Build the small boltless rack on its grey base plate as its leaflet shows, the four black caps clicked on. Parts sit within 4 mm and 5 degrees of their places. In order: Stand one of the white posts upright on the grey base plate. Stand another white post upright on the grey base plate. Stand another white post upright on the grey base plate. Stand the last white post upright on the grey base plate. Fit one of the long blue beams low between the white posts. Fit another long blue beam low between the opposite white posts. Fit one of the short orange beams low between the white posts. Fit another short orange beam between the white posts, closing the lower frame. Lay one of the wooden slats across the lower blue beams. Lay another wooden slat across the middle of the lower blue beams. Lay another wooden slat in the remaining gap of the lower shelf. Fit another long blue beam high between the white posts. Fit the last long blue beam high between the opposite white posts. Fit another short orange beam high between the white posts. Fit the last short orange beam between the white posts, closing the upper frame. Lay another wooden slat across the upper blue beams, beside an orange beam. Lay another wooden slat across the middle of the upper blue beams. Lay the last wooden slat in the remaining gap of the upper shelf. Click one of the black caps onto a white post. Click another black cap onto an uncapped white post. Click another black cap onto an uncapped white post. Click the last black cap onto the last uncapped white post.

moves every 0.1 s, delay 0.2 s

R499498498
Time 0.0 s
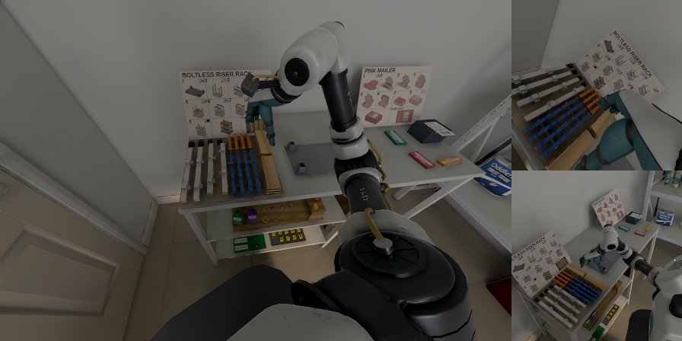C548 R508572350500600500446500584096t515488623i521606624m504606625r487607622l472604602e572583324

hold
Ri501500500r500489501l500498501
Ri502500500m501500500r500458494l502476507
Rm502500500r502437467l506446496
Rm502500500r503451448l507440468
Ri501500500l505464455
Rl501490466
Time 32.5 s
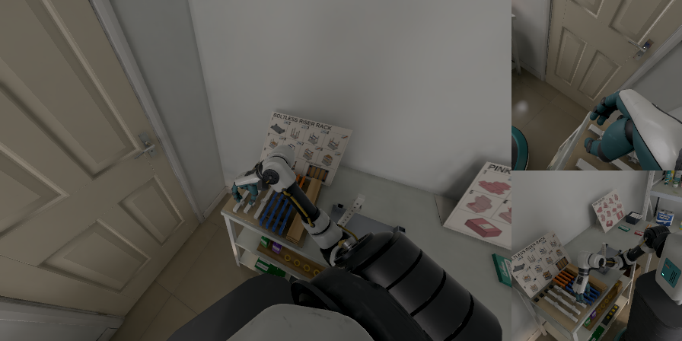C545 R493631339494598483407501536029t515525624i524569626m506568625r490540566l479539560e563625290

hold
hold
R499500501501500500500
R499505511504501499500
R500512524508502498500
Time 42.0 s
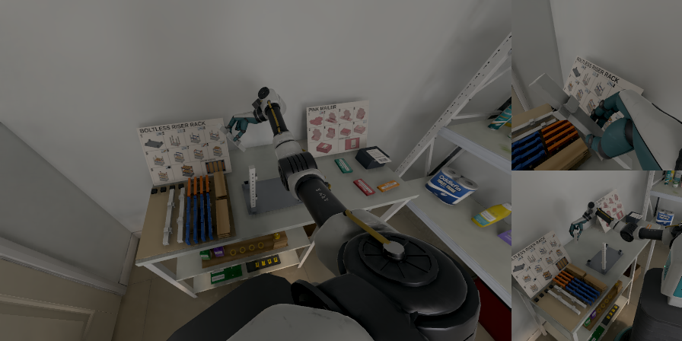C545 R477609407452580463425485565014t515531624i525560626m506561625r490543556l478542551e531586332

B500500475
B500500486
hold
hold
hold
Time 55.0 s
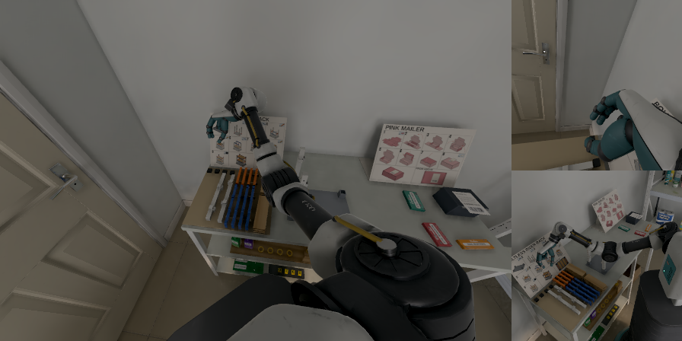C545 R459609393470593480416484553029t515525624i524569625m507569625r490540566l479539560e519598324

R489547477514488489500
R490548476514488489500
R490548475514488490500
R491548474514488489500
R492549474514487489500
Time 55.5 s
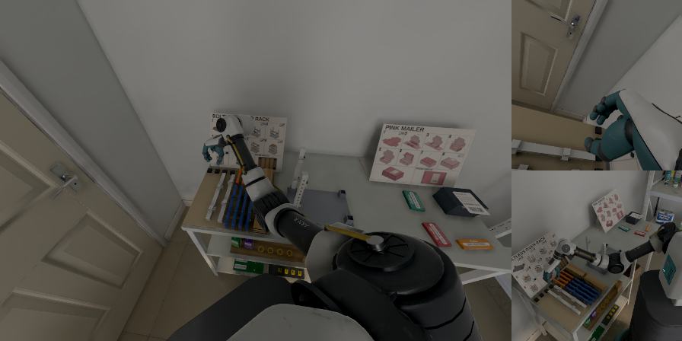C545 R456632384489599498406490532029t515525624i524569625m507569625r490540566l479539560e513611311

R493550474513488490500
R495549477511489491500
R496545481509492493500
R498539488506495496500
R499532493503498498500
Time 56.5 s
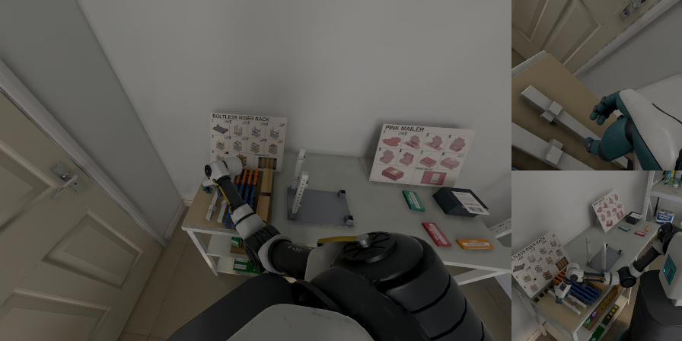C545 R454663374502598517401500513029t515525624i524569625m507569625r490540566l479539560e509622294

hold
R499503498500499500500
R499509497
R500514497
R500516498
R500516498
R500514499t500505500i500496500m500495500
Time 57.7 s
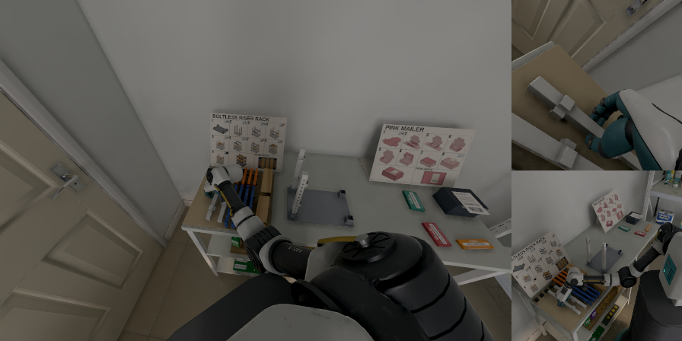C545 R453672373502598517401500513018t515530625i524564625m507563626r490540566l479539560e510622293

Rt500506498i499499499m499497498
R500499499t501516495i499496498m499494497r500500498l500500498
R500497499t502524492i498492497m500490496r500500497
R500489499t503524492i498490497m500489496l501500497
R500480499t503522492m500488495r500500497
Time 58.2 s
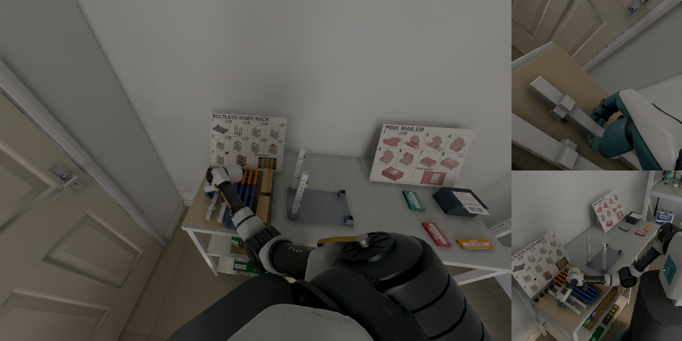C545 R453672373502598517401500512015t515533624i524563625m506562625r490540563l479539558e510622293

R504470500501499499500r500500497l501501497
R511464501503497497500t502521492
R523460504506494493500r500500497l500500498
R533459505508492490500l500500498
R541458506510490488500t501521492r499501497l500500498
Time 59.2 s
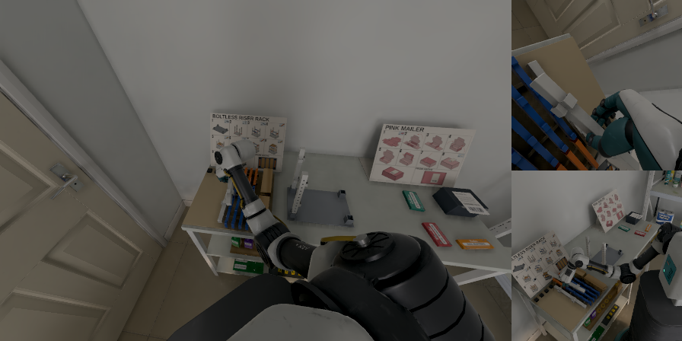C545 R479641378519590540403523495014t515533624i523563625m507562626r490541557l479541552e518623297

R546462502512490485500
R546462502513490485500r500501499l500501499
R545463501513490485500
R544464501513490485500
R542466501513491485500
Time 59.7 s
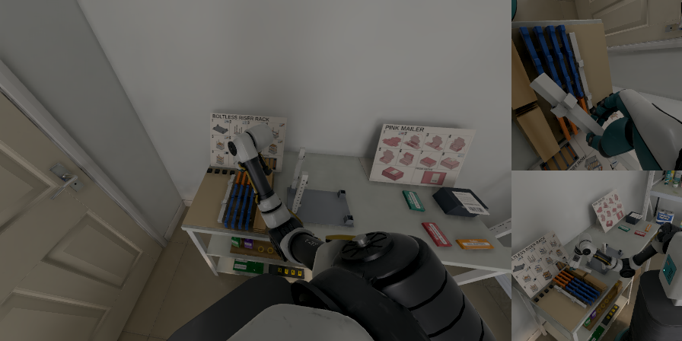C545 R503621381530571563414550485014t515533624i523563625m507562626r490543556l478542551e529623301

R541467501513491485500
R538470500512492485500
R536472500512492485500
R534474500511493485500
R533476499510494484500
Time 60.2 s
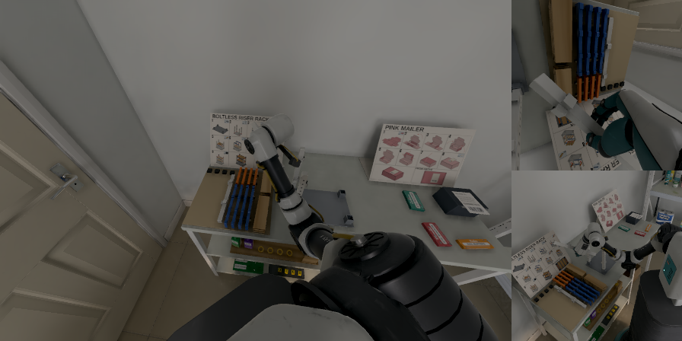C545 R520608382534551579429569486014t515533624i523563625m507562626r490543556l478542551e545621304

R532478499508495484500
R531481498506495484500
R531483498505496483500
R530485497504497483500
R528488496503498483500
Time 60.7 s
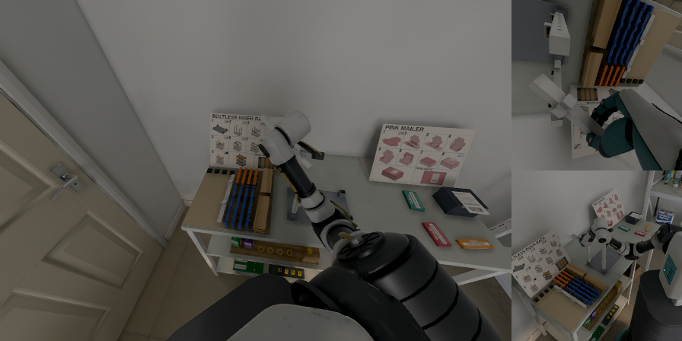C545 R536598383537531588451587490014t515533624i523563625m507562626r490543556l478542551e562617305

R527489496502498483500t500520492
R526491496501498483500
R527491496501499482500
R527493496500499482500
R526495496499499481500
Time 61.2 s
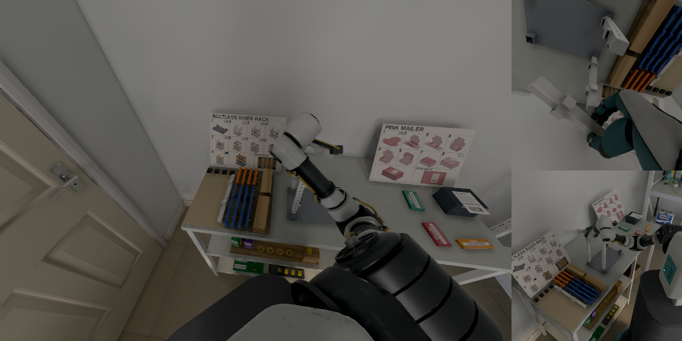C545 R551593382541515590480598492014t514533624i523562625m507563626r490543556l478542551e578610303

R526497496498499480500
R525498496497500480500
R525499497497500479500
R524500497496501479500t503520493m499487494
R523501497496500479500
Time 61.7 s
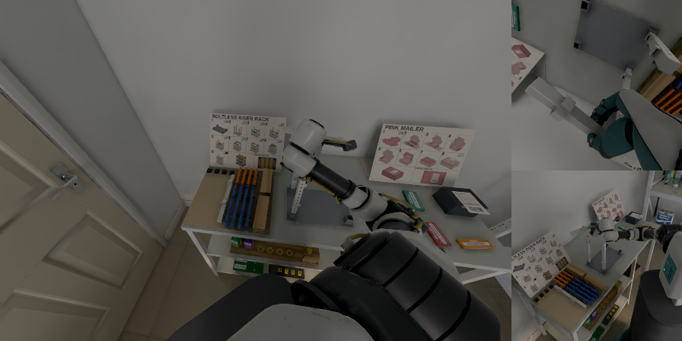C545 R563592380543506590509599489014t514533624i523562625m507563626r490543556l478542551e592599300

R521502496496500480500
R518502496496499481500e525465496
R515503495496499482500e518472496
R512504494496498482500e512483495
R510505493496498482500e507497491
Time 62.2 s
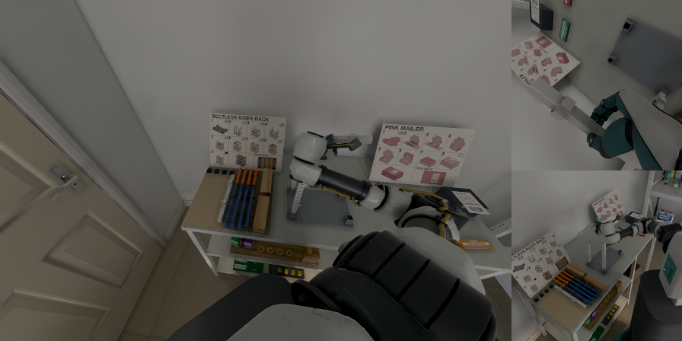C545 R575594379542497591543588483014t514533624i523562625m507562625r490543556l478542551e602587298

R509506492495498482500e504504489
R508506492495497483500e505504490
R508507492495497482500e506500489
R508508492495497482500e506499488
R509509491495497481500e507498489
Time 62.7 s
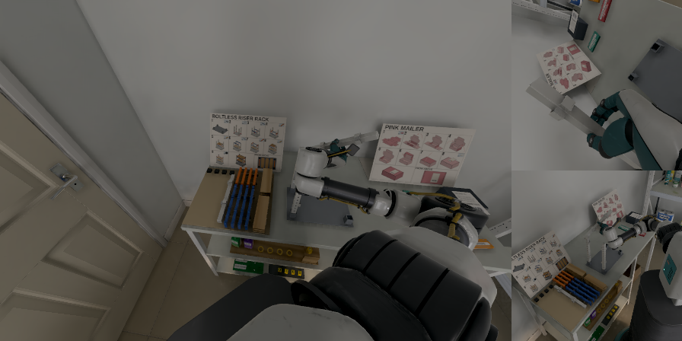C545 R580597375536492593568570479014t514533624i523562625m507562625r490543556l478542551e605586293

R508508491495497481500e508490491
R508508492495497481500e506497488
R508508493495497482500e505500488
R510510493495497482500e506495491
R512511494495497481500e508483496
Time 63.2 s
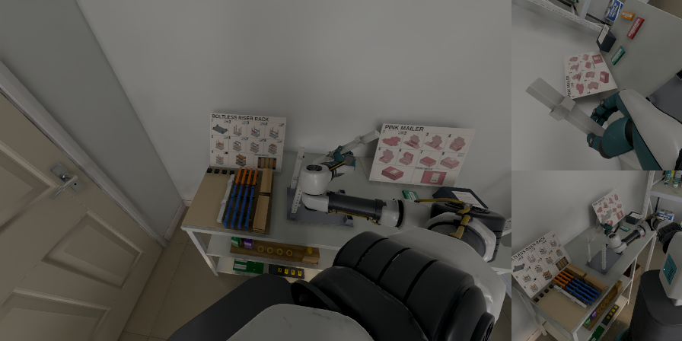C545 R584602371528491595587545479014t514533624i523562625m507562625r490543556l478542551e608585288

R514512495494496480500e509471505
R515513497494496480500t504520493e507477503
R515515497494496480500e504501487
R516518497494497480500e502524472
R515522497494497480500
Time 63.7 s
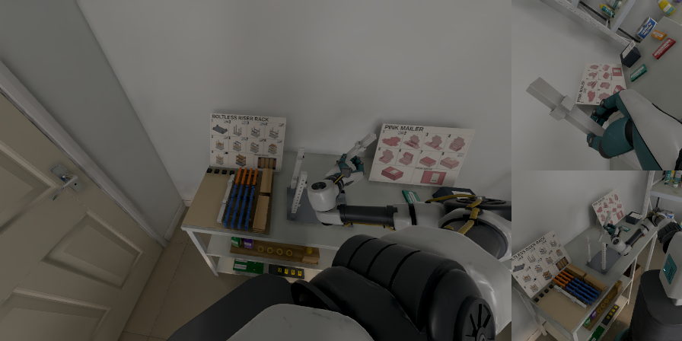C545 R591607370519491598597516482014t515533624i523562625m507562625r490543556l478542551e611578287

R514524498494496480500
R513528499494496482500
R513530501495497484500
R511531503496498489500
R508528504
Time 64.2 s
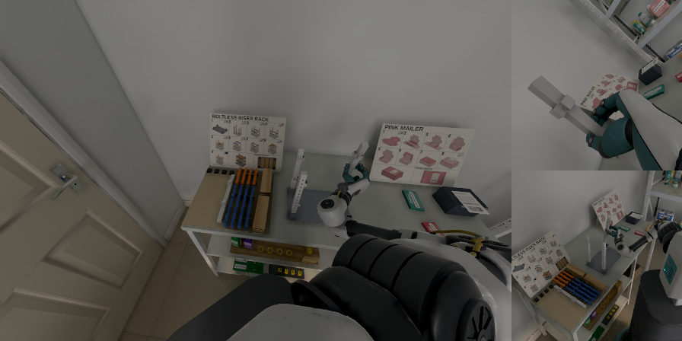C545 R598620369512496599598484487014t515532624i523562625m507562625r490543556l478542551e609593272

R503517503
R500506502
hold
hold
hold
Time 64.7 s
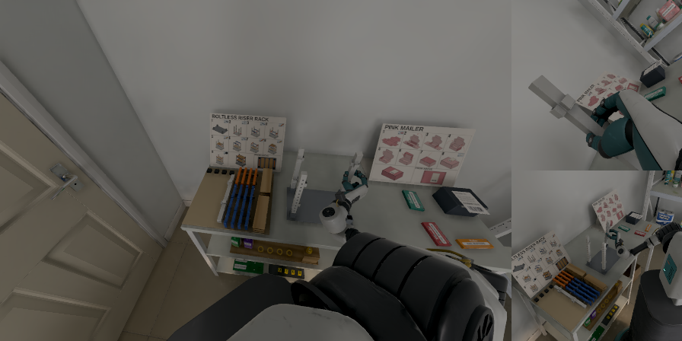C545 R600628371511497599597480488014t515532624i523562625m507562625r490543556l478542551e605601268

hold
hold
R497498501
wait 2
R498498501500500499500
hold
Rt501520493i499490496
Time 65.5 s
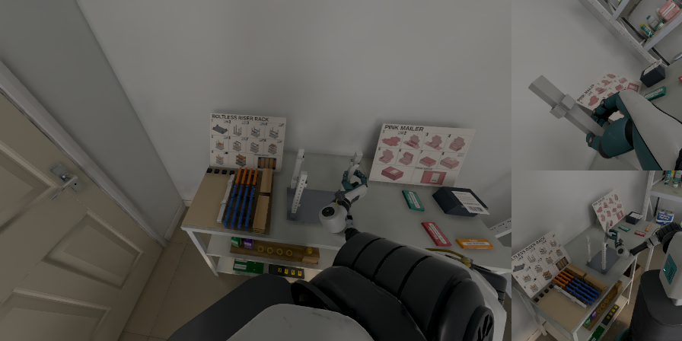C545 R600628371511497599597479488014t515532624i523562625m507562625r490543556l478542551e605601268

hold
R499499499500501499500
R499499498501501498500
R499499497501502497500
R498500497
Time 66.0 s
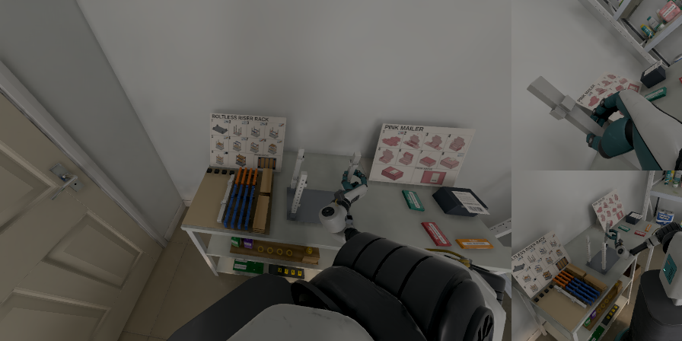C545 R600628370512496599597478487014t515532624i524562625m507562625r490543556l478542551e604602268

R498502498
R498503500500500499500
R498504500
R497503499
R496501498
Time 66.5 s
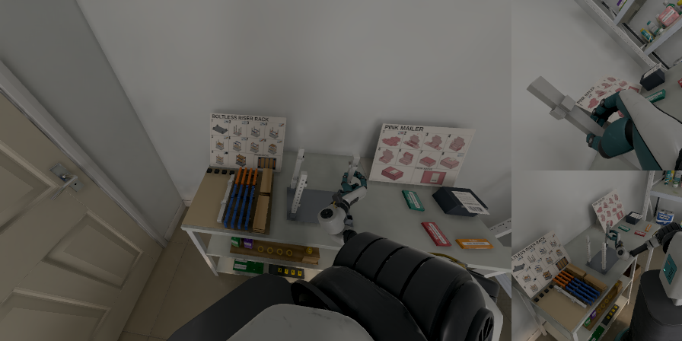C545 R600630370513496599596476486014t515532624i524562625m507562625r490543556l478542551e602605267

R495499498
R495498498500500501500
R496498499499500502500
R499498501498500503500
R502498503497501503500
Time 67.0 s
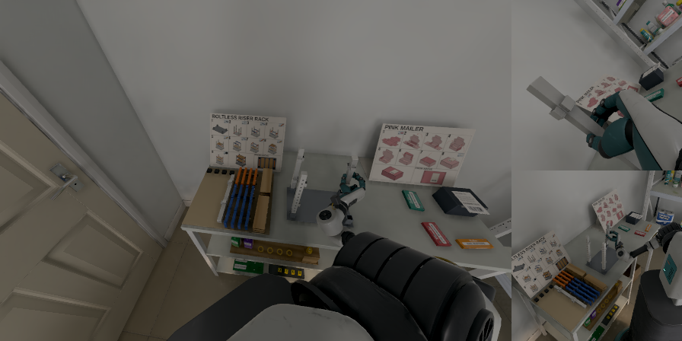C545 R599631369513497599597478486014t515532624i524562625m507562625r490543556l478542551e602606266

R503498504497501503500
R503498505497501504500
R504499505497500504500
R505500505497500504500
R505501504497501503500
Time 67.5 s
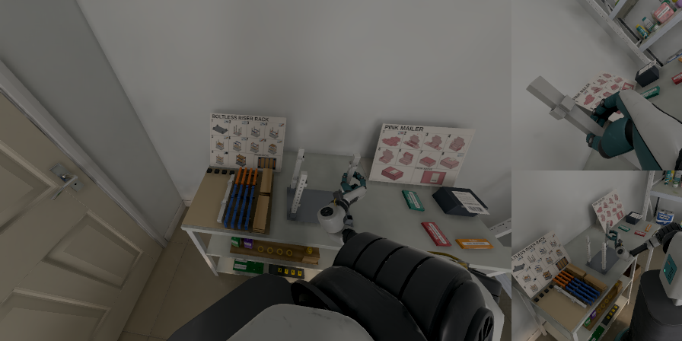C545 R601630371514501599598483486014t515532624i524562625m507562625r490543556l478542551e604602268

R505501504497501504500
R498500500500500500500
hold
hold
Ri499491497
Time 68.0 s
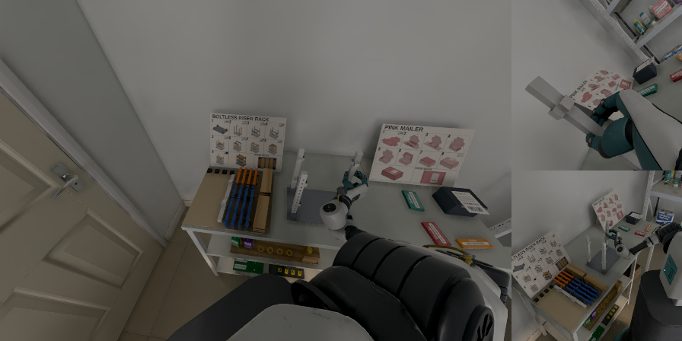C545 R601630372514503599598484487014t515532624i524562624m507562625r490543556l478542551e605601269

hold
R499500500499500500500
R499500499498501501500
R499497500
R499496500
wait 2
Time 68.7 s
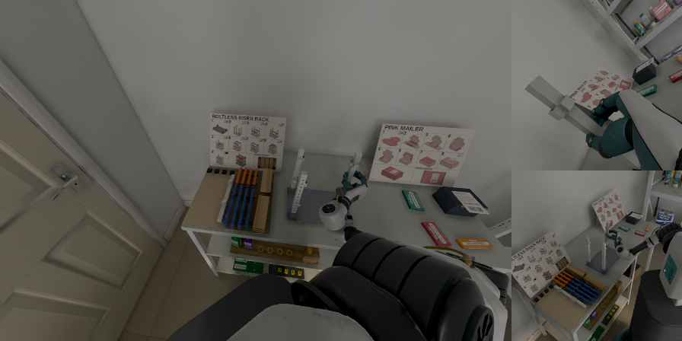C545 R602630371515505599598485486014t515532624i524562624m507562625r490543556l478542551e606599270

hold
hold
R498497499501499499500
R497496498502499498500
R496496497504498497500
R495495497504498496500t503521493i499492498m498487495
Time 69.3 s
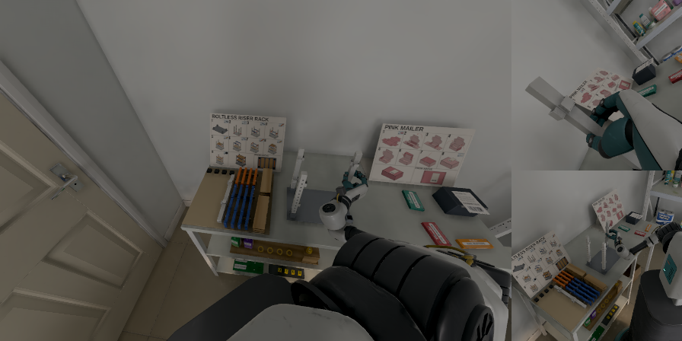C545 R601630371514504599598485487014t515532624i524561624m507562625r490543556l478542551e606599269

R496497497504498497500
R497499498
R498503499m500489495
R498503500
R497503500500500499500
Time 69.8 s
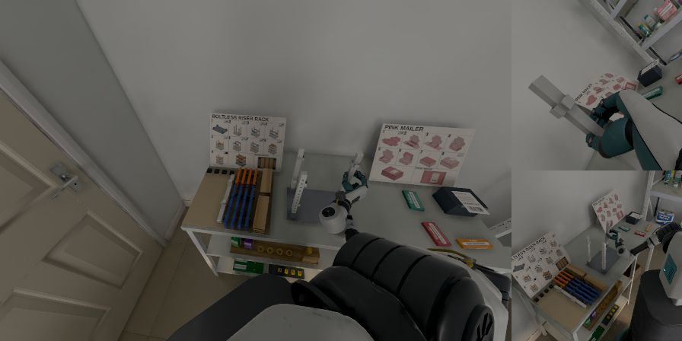C545 R600629370512499599598482488015t515532624i525562625m505561625r490543556l478542551e605601268

R496501498
R495501497
R495500498499500501500
R497500500499500502500
R500500502498501503500
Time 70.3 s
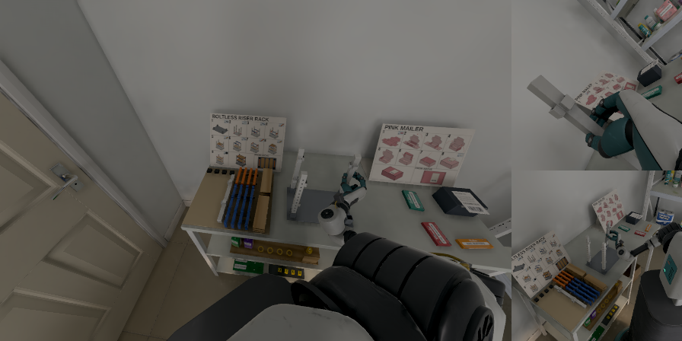C545 R599630369512498599597481488015t516532624i525562625m507561625r490543556l478542551e604603267

R502500504497501504500
R503500505496501504500
R504500505496500504500
R499499501500500500500
R497499499
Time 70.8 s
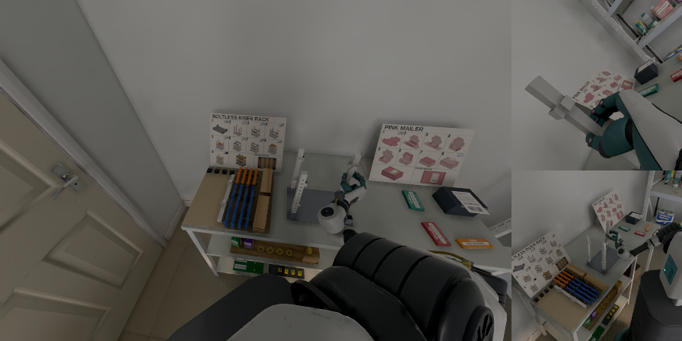C545 R600630370513502599598485488015t516532624i525562625m507562625r490543556l478542551e606600269

hold
hold
hold
hold
R499497500
R498495500
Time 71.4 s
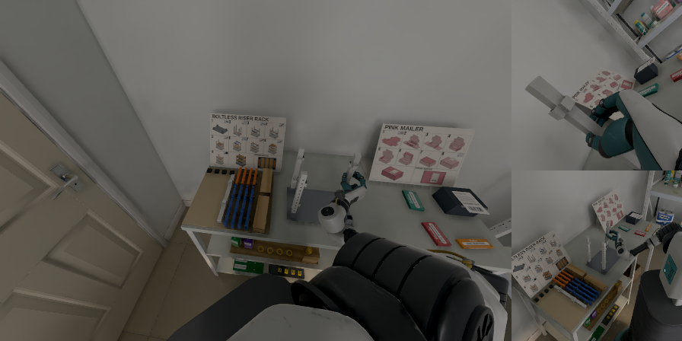C545 R599630370513501599598484488015t516532624i525562625m507562625r490543556l478542551e605601268

R498495501
hold
Rt501521493i498491497
hold
hold
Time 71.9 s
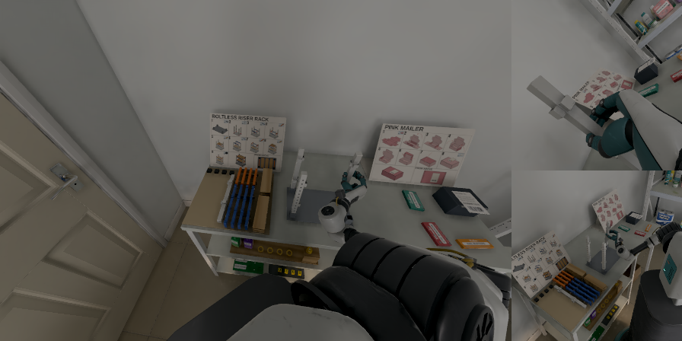C545 R599629370513502599598485488015t515532624i525562625m506562625r490543556l478542551e606600268

R499498500501500499500
R500497500501500498500
R501498500502500497500
R501497500502500496500
R500498500503500496500
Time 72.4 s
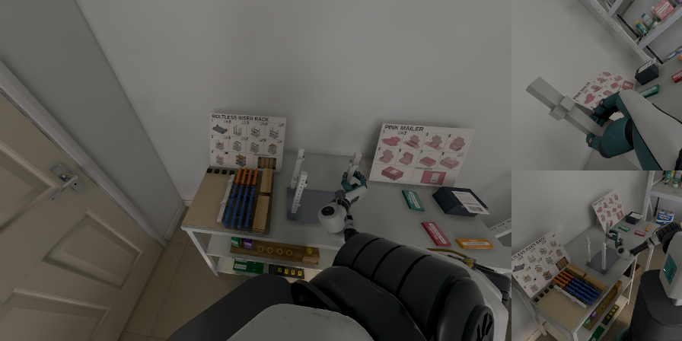C545 R600629370513500599598482487015t515532624i525562625m506562625r490543556l478542551e605600268

R500498500502500496500
R500500501502500497500
R500502501
R499503500
R498503500
